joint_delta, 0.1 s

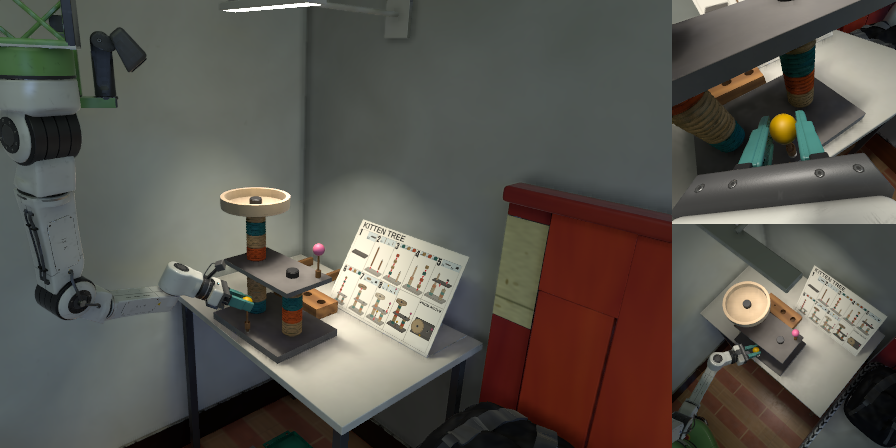R joints -126 9 88 71 -79 -43 -92, 770 256 842, 88 -7 -46, -8 -100 0, 32. Torso joints 594. Base. Camera 473 -1072 1541, 38 87 -31, 92 -39 4

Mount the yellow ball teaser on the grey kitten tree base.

R523501483482487508516496 B500500500
